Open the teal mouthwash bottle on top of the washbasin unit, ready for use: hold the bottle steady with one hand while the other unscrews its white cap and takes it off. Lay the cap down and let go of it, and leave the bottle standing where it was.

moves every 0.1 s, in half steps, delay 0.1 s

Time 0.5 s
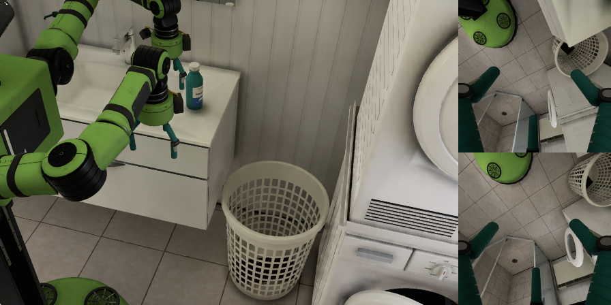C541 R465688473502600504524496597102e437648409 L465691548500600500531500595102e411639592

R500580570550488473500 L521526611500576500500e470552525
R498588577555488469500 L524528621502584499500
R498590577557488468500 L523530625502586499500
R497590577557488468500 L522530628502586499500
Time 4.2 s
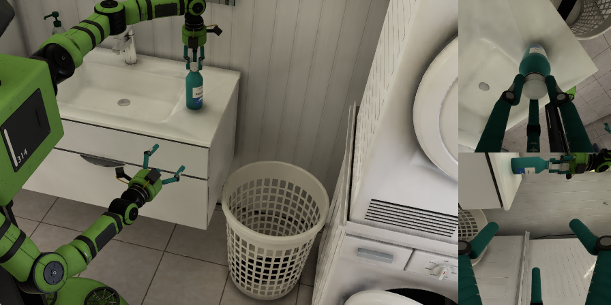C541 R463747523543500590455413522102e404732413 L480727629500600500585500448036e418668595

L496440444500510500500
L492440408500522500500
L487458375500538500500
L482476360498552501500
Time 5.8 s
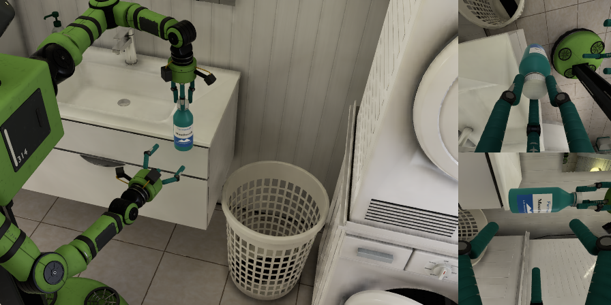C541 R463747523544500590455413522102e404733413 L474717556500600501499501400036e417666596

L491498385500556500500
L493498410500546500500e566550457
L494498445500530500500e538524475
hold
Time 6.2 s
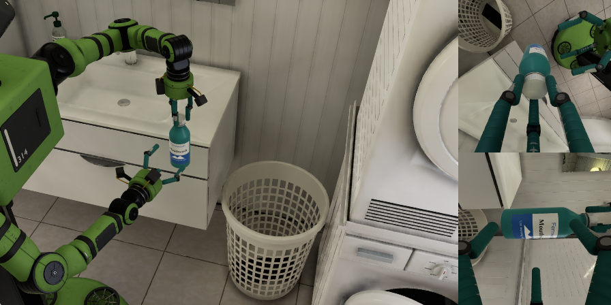C541 R464747523544500590455413522102e404733413 L473717537500600501468501405036e430680589

L497498491
hold
hold
hold
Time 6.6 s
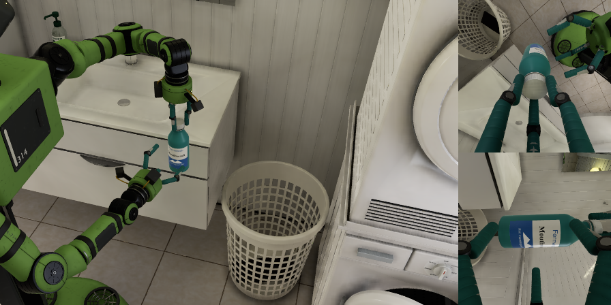C541 R463747523543500590455413522102e404733413 L472717534500600500461500408036e433681587

R509500520
R519500542e527486542
R528498564
R532500569
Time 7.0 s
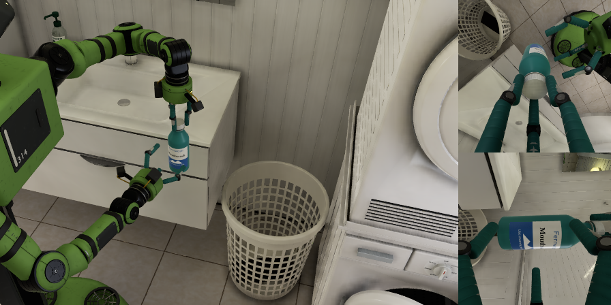C541 R464747525543500590455413522102e405732415 L472717533500600501461500408036e433681587

R532500563500500500500
R526500552e533474559
R520498540e528476545
R513498527
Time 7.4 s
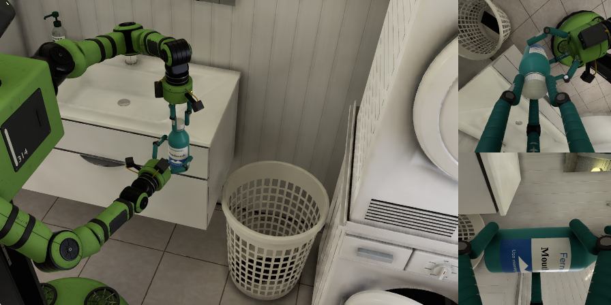C541 R469747536543500590455413522102e411728426 L472717534500600500461500408036e433681587

R508500516
hold
hold
R500500500500500500472
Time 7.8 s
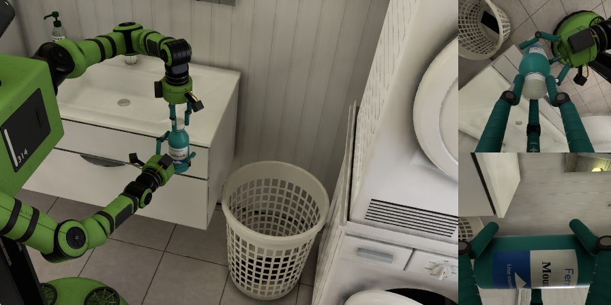C541 R471747539543500590455413522102e413726430 L472717534500600500461500408036e433681587

hold
hold
hold
hold
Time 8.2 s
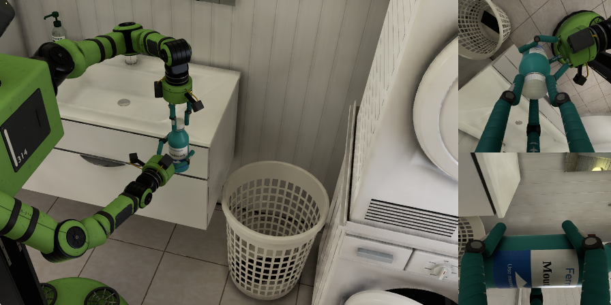C541 R471747539543500590455413522084e413726430 L472717534500600501461501408036e433681587

hold
L499498498499494498500
L499498498499454498500
L499498498499408498500
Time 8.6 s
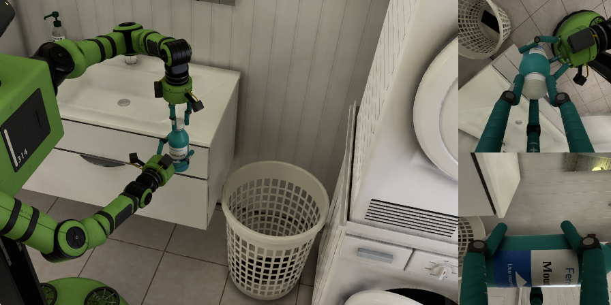C541 R471747539544500590455413522083e413726430 L472717534500600501462501408036e433681587

L502498499497368499500
L502498499497348499500
L502498499499342498500
L500498500500342500500
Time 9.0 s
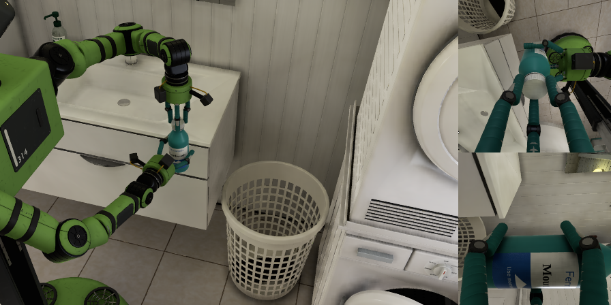C541 R471748539542501591456413522082e414725430 L472717534500600501515501401036e433681587

L500498500500344500500
L502498499500344500500
L500498500500344500500
L500498500499342498500e497494503
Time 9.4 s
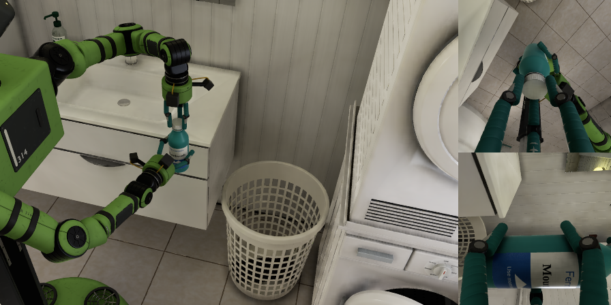C541 R471748539543501590456413522082e414726430 L472717534500600501583500445036e433682587

L500500500499342498500e496484506
L500500500499342498500
L500498500500344500500
L500498500500344500500
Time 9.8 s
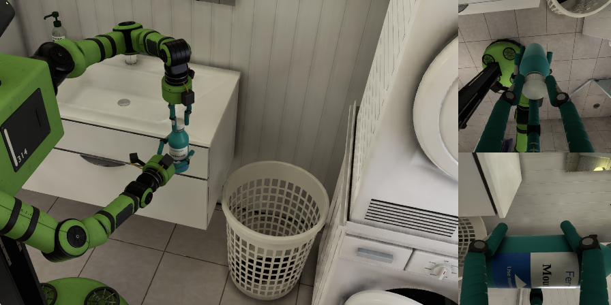C541 R471748539543501590456413522082e414725430 L472717534500600501597499525036e432680587

L500498500498344501500
L500500500500342500500
L500500500497342499500
L500500500500342500500
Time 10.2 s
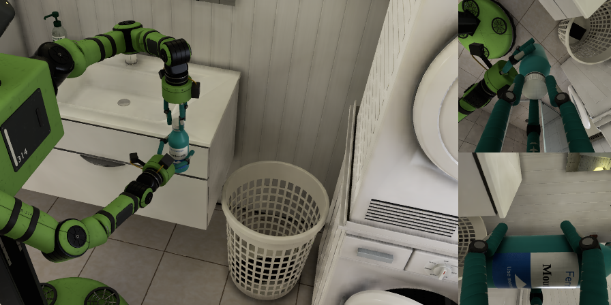C541 R471748539543502590456413522082e414725430 L472717534500600501547499588036e432680587

L500500500500344500500
L502500499500344500500
L502500499499344498500
L500500500499342498500
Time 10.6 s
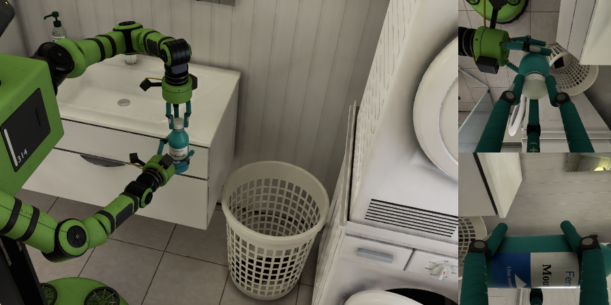C541 R471748539543502590456413523082e414725430 L472717534500600501466499594036e433680587

L500500500499342498500
L500498500499350498500
L500496500497390499500
L500490500497436499500
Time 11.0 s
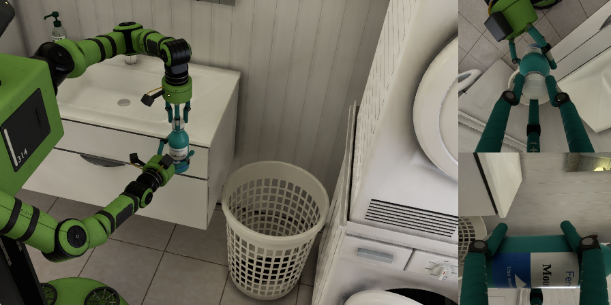C541 R471748539543502590456413523082e414725430 L472717534500600501408500538036e433681587

L500482500
L500478500500492500500
L500480500
hold
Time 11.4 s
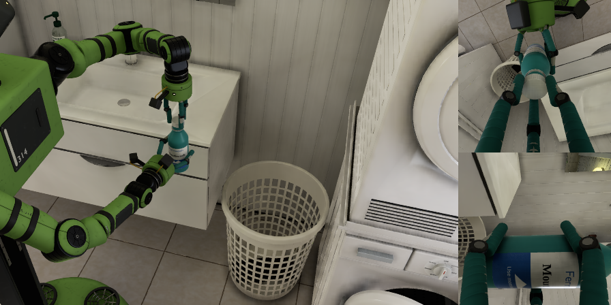C541 R471748539543501590456413522082e414725430 L472715534500600500401500511036e433680587

hold
hold
hold
hold
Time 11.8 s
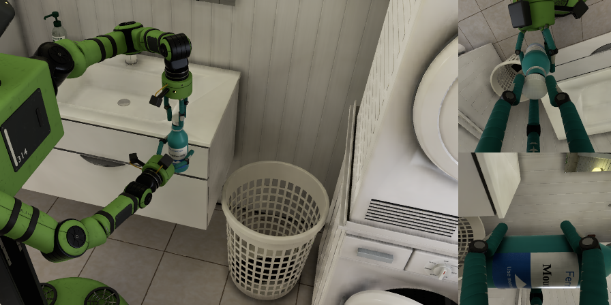C541 R471748539543500590455413522082e413726430 L472714534500600500401500511036e433680587

hold
R500496500
hold
hold
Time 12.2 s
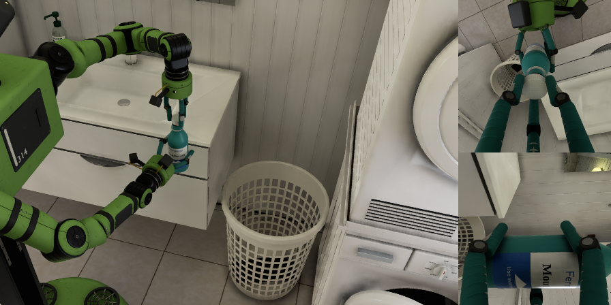C541 R471748539543500590455413522082e413726430 L472714534500600500401500511036e433680587

hold
hold
L501484510e496482506
L506468525e489470512
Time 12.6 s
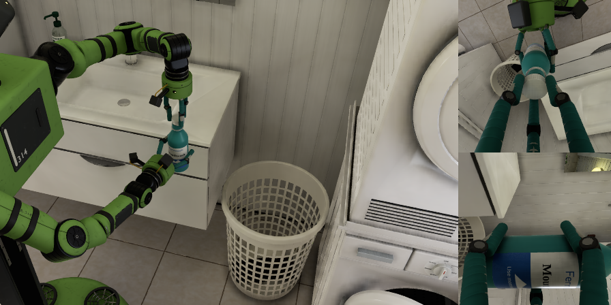C541 R471747539543500590455413522082e413726430 L472714534500600500401500511036e433680587

L514458554e472458524
L519464582
L526478609
L530496625
